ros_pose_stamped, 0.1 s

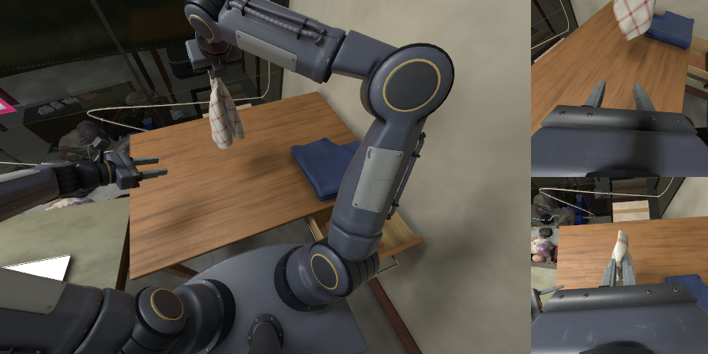R 579 -45 1210, 61 5 -79, 9 -100 0, 11. L 489 198 997, 35 -75 -56, -90 -43 0, 50. Base. Head -17 57. Camera 40 -20 1504, 51 -16 -84, -30 -96 0
right_pose: {position: {x: 0.5792, y: -0.0452, z: 1.2096}, orientation: {x: -0.945, y: -0.041, z: -0.324, w: 0.013}}
right_gripper: {position: 0.0108}
left_pose: {position: {x: 0.4893, y: 0.1982, z: 0.9972}, orientation: {x: 0.746, y: -0.472, z: 0.396, w: 0.252}}
left_gripper: {position: 0.0504}
base: {forward: 0.0000, left: 0.0000, turn_left: 0.000}
head: {pan: -0.300, tilt: 1.001}

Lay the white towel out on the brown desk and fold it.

right_pose: {position: {x: 0.5774, y: -0.0468, z: 1.2099}, orientation: {x: -0.944, y: -0.071, z: -0.323, w: 0.023}}
right_gripper: {position: 0.0063}
left_pose: {position: {x: 0.4909, y: 0.1955, z: 0.9992}, orientation: {x: 0.739, y: -0.477, z: 0.399, w: 0.258}}
base: {forward: -0.0001, left: 0.0000, turn_left: 0.000}
